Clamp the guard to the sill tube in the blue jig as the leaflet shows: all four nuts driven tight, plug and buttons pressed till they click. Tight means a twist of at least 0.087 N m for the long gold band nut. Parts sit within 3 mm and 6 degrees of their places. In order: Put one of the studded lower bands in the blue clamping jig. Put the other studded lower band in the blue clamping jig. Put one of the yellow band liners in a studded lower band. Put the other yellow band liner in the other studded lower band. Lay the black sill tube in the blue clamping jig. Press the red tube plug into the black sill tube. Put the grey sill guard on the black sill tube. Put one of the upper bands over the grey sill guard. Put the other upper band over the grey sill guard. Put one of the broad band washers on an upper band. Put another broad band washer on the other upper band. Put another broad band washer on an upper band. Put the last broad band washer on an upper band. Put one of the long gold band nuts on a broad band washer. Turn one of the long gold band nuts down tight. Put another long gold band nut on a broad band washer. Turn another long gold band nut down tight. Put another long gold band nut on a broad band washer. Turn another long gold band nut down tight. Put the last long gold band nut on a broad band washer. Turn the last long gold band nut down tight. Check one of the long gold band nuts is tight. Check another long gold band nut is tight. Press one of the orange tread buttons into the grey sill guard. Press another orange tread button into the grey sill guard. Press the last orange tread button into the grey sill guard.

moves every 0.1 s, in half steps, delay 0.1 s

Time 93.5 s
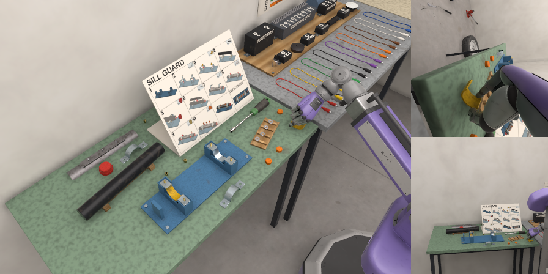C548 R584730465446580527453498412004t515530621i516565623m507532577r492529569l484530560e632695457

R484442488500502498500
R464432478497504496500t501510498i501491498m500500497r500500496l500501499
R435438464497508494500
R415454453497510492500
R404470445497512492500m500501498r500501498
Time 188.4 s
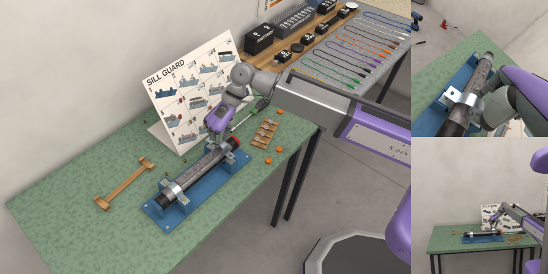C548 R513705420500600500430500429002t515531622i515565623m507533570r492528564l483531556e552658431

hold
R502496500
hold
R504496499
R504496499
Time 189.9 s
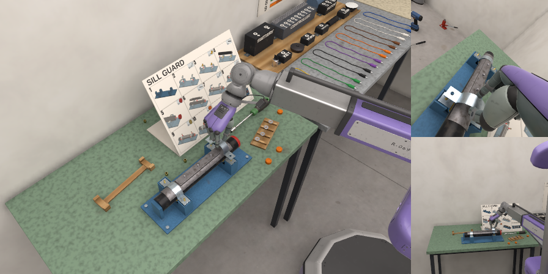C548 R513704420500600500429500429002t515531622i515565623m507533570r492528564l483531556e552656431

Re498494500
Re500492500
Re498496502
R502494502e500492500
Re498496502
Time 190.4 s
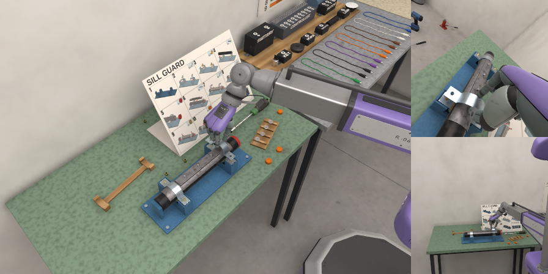C548 R513705420500600500429500429002t515531622i515565623m507533570r492528564l483531556e552655431

Re500494500
hold
hold
hold
hold
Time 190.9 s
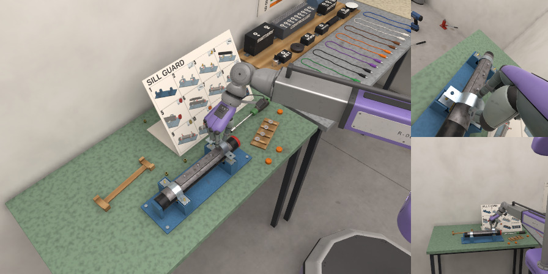C548 R513705420500600500429500429002t515531622i515565623m507533570r492528564l483531556e552654431

hold
R504500501499500496500
R504506501499500492500
R502510502500500490500
R502510502501500492500
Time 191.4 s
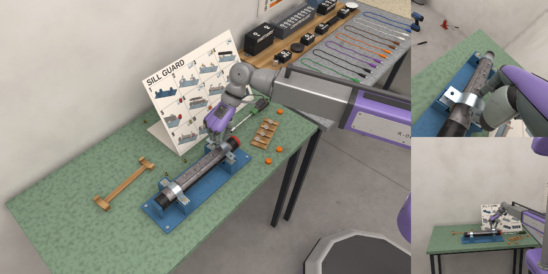C548 R513705420503600500429502429002t515531622i515565623m507533570r492528564l483531556e551655431

R502508502501500494500
R502508502
R502506502
R504506501
R504504501
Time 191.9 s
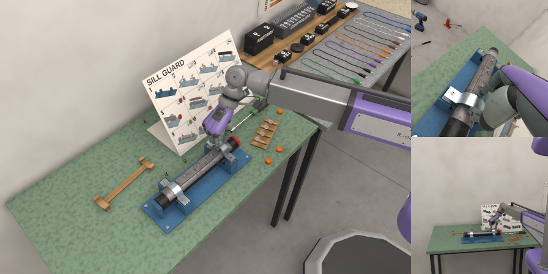C548 R513708420507600500430505429002t515531622i515565623m507533570r492528564l483531556e549656431

R504504499
hold
hold
R502500502496500499500
R503500504492500499500
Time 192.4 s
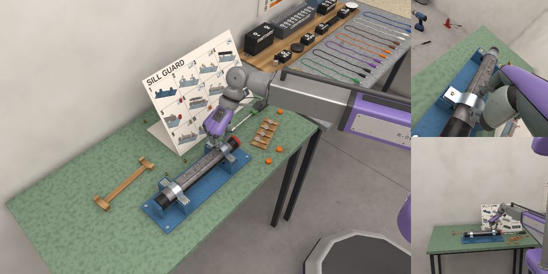C548 R513709420507600500430505429002t515531622i515564623m507533570r492528564l483531556e549657431

R503500506490500504500
R505500505491500508500
R507502505489500510500
R507502505489500510500
R507502503493500507500
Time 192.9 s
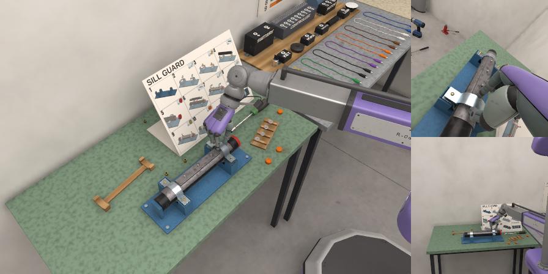C548 R513709421504600493430497429002t515531622i515565623m507533570r492528564l483531556e551659435

R504500501497500505500
R504500501498500502500
hold
R502500500
hold
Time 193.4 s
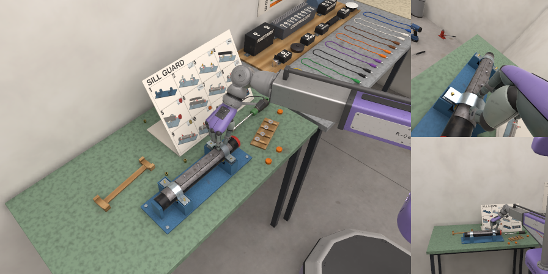C548 R514710421500599489430492429002t515532621i515565623m507533570r492528564l483531556e553661437

hold
R502498500t501509497i501491498r500500499
Rt500501500i500501500r500500499
R502496500t500499500r499500500
Rt500499500r499500500
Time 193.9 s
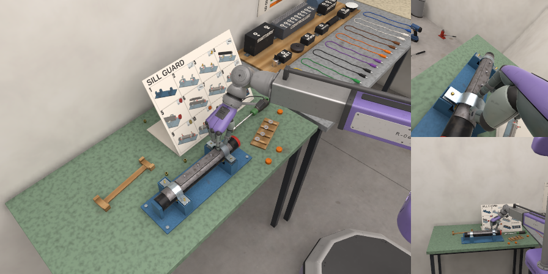C548 R514710421500599489430492429003t515532621i515567623m507533570r493528564l483531556e553661437

Rt500499500i500499500r500500499
Rt500499500i500501500r501500500
Rt500495500i500504500m500500503r500500503l500500502
R502496500t500493500i500505500m500501510r499501506l499500509
R502492500m500501507l499500506
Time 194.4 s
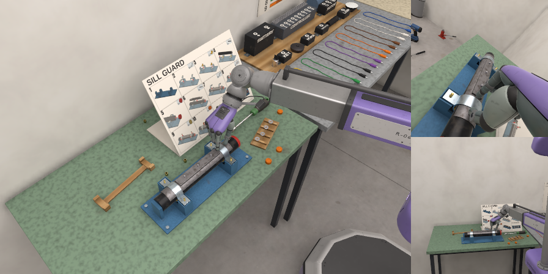C548 R514709421500599489430492429006t515529621i515569623m507533571r493528565l483531557e553661437

R502488502m499503510r499502508l499501509
R504480501m499502507r500502506l500501506
R504472501m499502507r500502506l500501504
R504464499t500499501m500501504l500501502
R502460500l500501503
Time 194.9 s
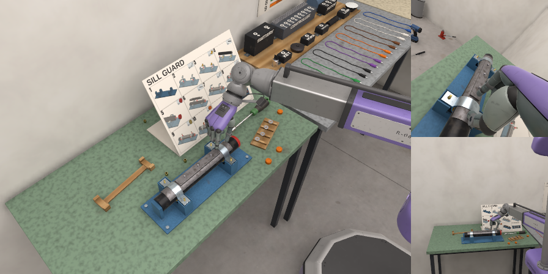C548 R514706421500599489430492429015t515524621i515572623m506535584r492531576l482532567e553658437

R502470500
Rl500500503
hold
Rl500500501
hold
Rt500499500i500501500
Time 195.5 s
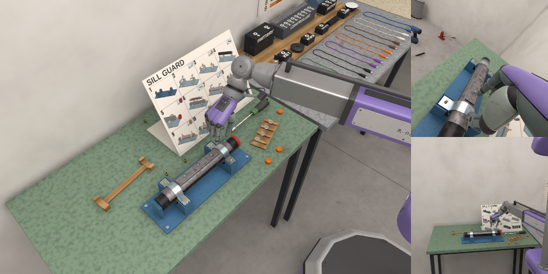C548 R514701421500599489430492429016t515523622i515572623m506536586r492532578l482532570e553654437

Rt500492501i500509500
Rt500481501i500520498
Rt500473500i500527496
Rt500477499i500523495
Rt500484498
hold
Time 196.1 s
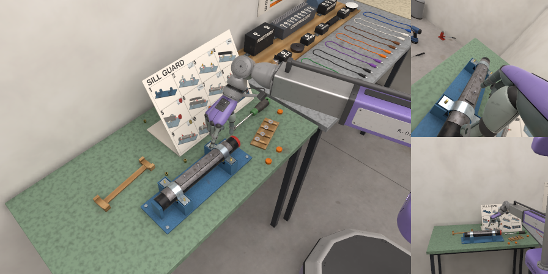C548 R514701421500599489430492429054t515498623i515598620m506536586r492532578l482532570e553654437

hold
hold
R523490514502512500500t500504500i500497501
R543484527502526500500t500508500i500494502
R559484537504536499500t500511500i500491503
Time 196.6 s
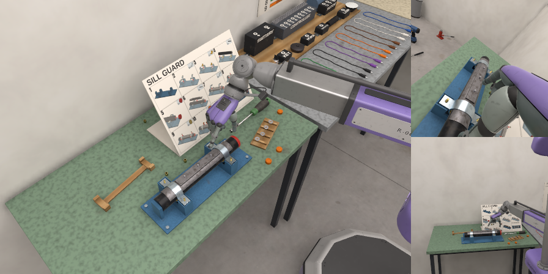C548 R516700422500599489427493432061t515493622i515602619m506536586r492532578l482532570e554653437

R561494538506540497500t500510499i500490502
R561506538506540497500t500510494i500490499
R561516540506538497500t500511488i500490493
R563524538506538497500t500509487i500490487
R561532538506540497500t501510490i501490486
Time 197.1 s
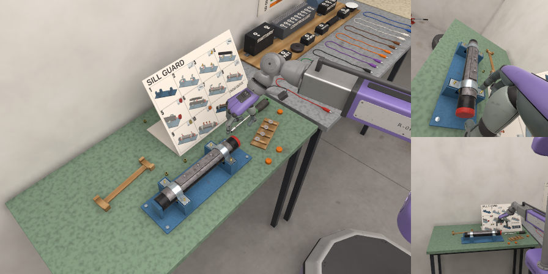C548 R530701432499600493409496459036t515510614i515586617m506536586r492532578l482532570e573653436

R561538538506540497500t501509493i501490490
R561546540506538497500t502510495i502490495
R559554537506536497500t501510497i501490498
R554558534506534497500t501511499i501490500
R541552528506528499500t500504500i500495500
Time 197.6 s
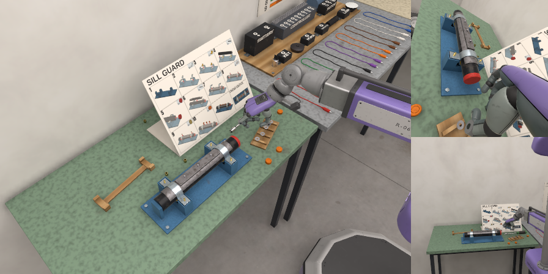C548 R545714442499600498400499493011t517526604i517569605m506536586r492532578l482532570e593662434

R532542519504520499500i500495500
R518524511
Rt500501500
Rt500503500i500499500
Rt500500499i500498499
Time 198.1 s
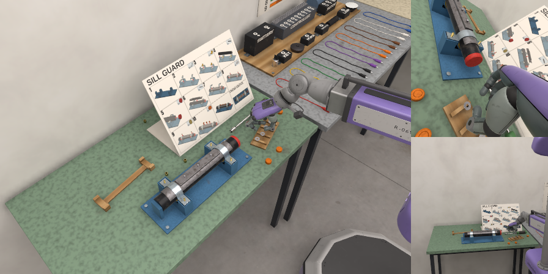C548 R549720445500600499400500502006t517530604i518564605m506536586r492532578l482532570e596667433

Rt501503498i501495497m500499498r500499498l501500498
R500510500500502500500t500502500i500500499m500500501r499500500l501500500
R498534502t500503499i500498499m500500499r500500499
R496550503502502500500t500500501i500503502m500501502r500500501
R498550502i500502501m500501501
R500538500
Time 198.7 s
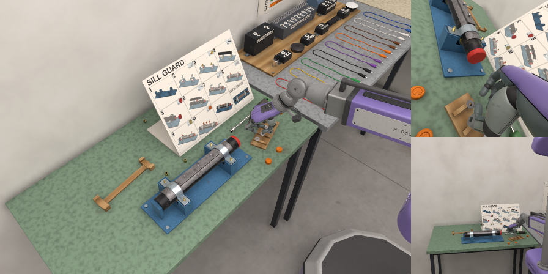C548 R548725445500600500400500503002t517532603i518562604m506536586r491531578l482532570e596671433

R502530500500500500500
R502520500
Rr500500499
hold
hold
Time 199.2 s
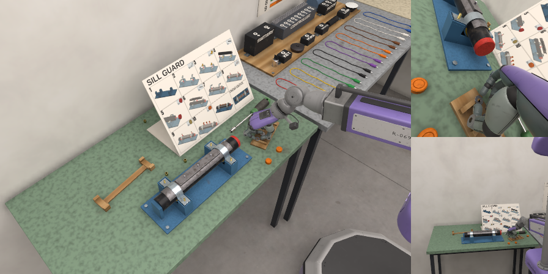C548 R548732445500600500400500503004t518531604i519564604m506537587r492531578l482532570e595677433

Rt500503500i500497500
Rt500505500i500496500
Ri500496500
Ri501496500
Rt500498500i501496500
Rt500498499i500499500
Rt500502498i500498499m500499498r500499498l500500499
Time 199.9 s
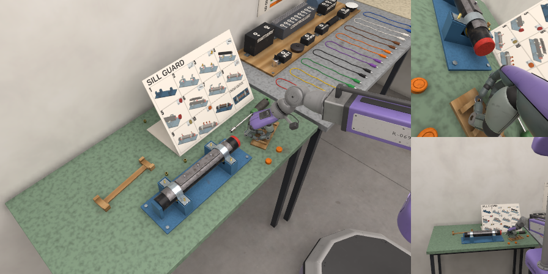C548 R548732445500600500400500503000t518534605i519560604m506537587r492531578l482532570e595677433

Rt500504498i500497498m500498496r500499496l501499496
Rt500506498i500496498m500498496
Ri501495498m500498496r500499496l502499496
Rm500498496r500499496l502500496
Rm500498496r500499496
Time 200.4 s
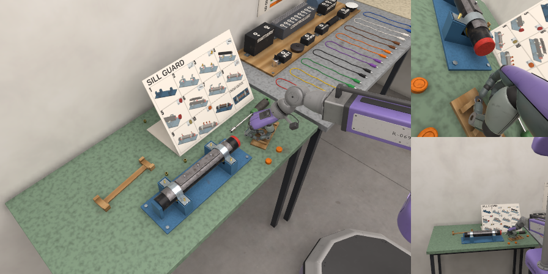C548 R548732445500600500400500503000t518534604i519560604m507535583r492530575l483531566e595677433

Rm500499496r500499496l501499496
R502498500m500499496r500499496l500500497
R502482500m500499496r500499496l500500497
R500460498t500504497m500499496r500499496
R488434488500496500500
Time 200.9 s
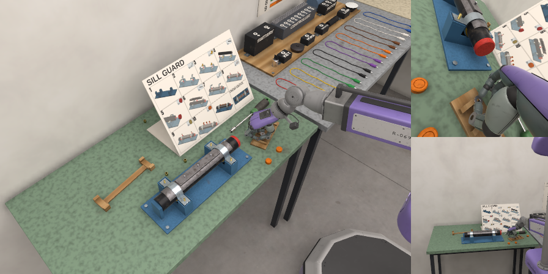C548 R548731445500600500400500503000t518534605i519560604m507532577r492529569l483531560e595676433

R475420474500490500500m500500497r500500497l500500499
R458420452500484500500
R442432435500478498500
R431444424498476498500m500501498r500500497
R426454421498474500500
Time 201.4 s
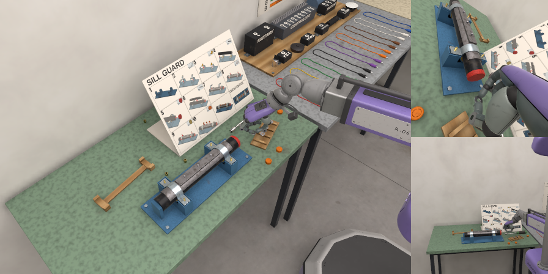C548 R541715437501600501400501494000t518535604i519560605m507532573r492528567l483531558e589662428

R425462417498472502500
R425470415498470500500
R423476415498470500500
R421482416498472500500
R423488413498472502500
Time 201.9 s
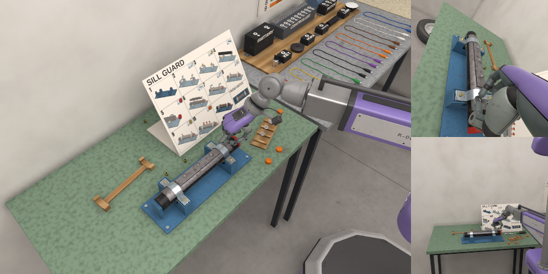C548 R522706417501600501404502471000t518535604i519560605m507533571r492528565l483531558e570655418

R423492413498472502500
R421498414498470502500
R421504414498470500500
R423514415498470502500
R425522417498472502500
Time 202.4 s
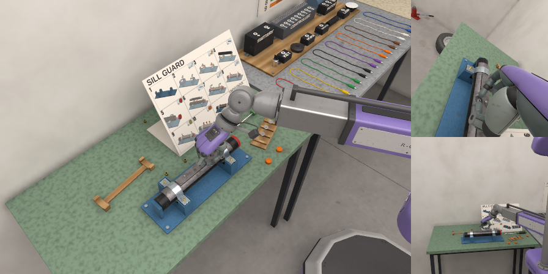C548 R503705396501600501414502449000t518535604i519560605m507533571r492528565l483531558e548654406

R431528424498474502500
R438530431498476502500
R450528445498480502500
R465524461498486502500
R482514479
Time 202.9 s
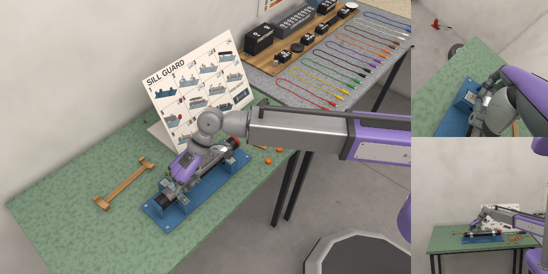C548 R486711378501600500427501431000t518535604i519560605m507533571r492528565l483531558e529660395

hold
R502498500500500500500
hold
hold
R506502501
R510506500
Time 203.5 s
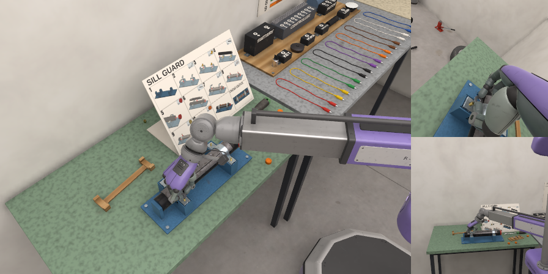C548 R484714375501600500429501429000t518535604i519560605m507533571r492528565l483531558e525662394

R512510502
R511510502
R506508501
R500506500
R496506501
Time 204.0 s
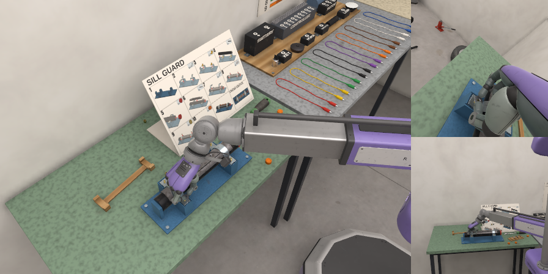C548 R485716376500600500429500429000t518535604i519560605m507533571r492528565l483531558e527664394

R496506501
R498504500
R500502498
R500502500
R502502500
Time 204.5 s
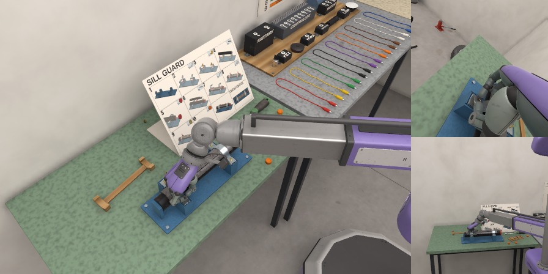C548 R484718375501600500429500429000t518535604i519560605m507533571r492528565l483531558e526666394

R504502501t500503498i501494496r499501498
hold
hold
hold
Rt500501499i501497498r500500499l501500500
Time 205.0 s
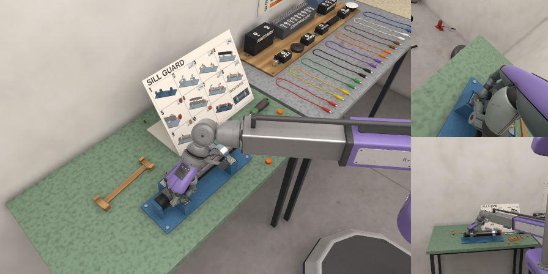C548 R484719375500600500429500429000t518535604i519560604m507533571r492529565l483531558e526666394

Rt500500499i500500501r500499500l501500500
Rt500499500i500501500r500499500l500500501
Rr500501500l500500501
Rt500498501i500502500r500501500
R502496500t500497500i499504500m500501507r500501505l500500502
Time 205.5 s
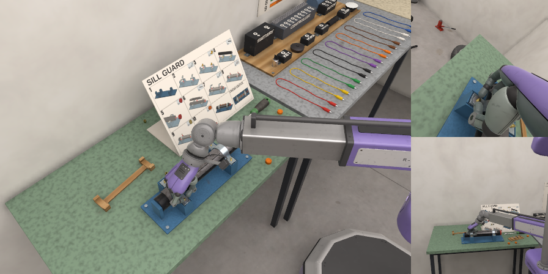C548 R484719376501600500429500429000t518534604i519561605m507533571r492528565l482530558e526666394

R502490500m500502509r499501506l500501508
R502486500i499502500m500502509r499501506l500501506
R502478502m500502505l500501505
R502472502m500501503r500501503
R502462502m500501503r500501503l500501502
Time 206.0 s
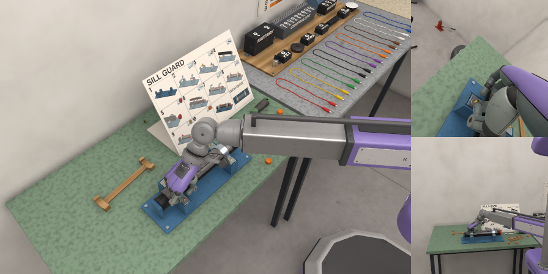C548 R484717375500600500429500429004t518531604i518565605m507535581r491530573l482531564e526665394

R504460499r500501503l500501502
R504470499m499501503r500501504l500501505
hold
Rm500501502l500500504
Rm500500502
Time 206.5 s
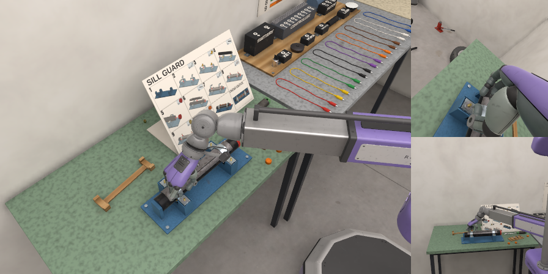C548 R484710375500600500429500429004t518531604i518565605m506536584r491532578l482532569e526659394

hold
R512494512500504500500
R532492535500510500500m500500501
R557488560500518502500
R574490577500524502500
R581492584500526500500
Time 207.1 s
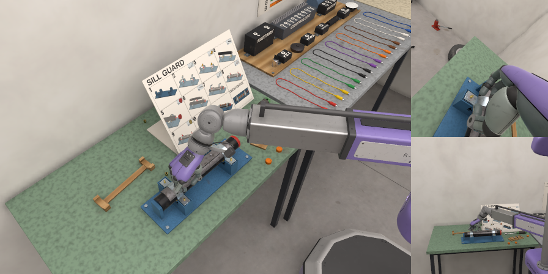C548 R489709381500600500425500434004t518531604i518565605m506536587r491532579l482532571e533658398

R583496587500526500500
R582498588500526500500
R582502588500526500500
R584504589500528498500
R584508589500528498500
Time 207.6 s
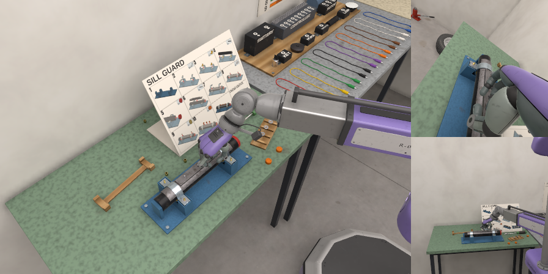C548 R509709402499600500412499452004t518531604i518565605m506536587r491532579l482532571e555658411

R582510588502526498500
R582512588502526500500
R582512588502526500500
R583514587500528500500
R582518588500526498500
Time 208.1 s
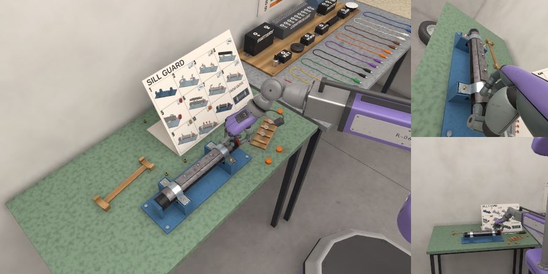C548 R528711423499600499404499473004t518531604i518565605m506536587r491532579l482532571e576660423

R582520588502526498500
R577522585502526500500
R574524577502524500500
R564524566502520500500
R549520553502516498500
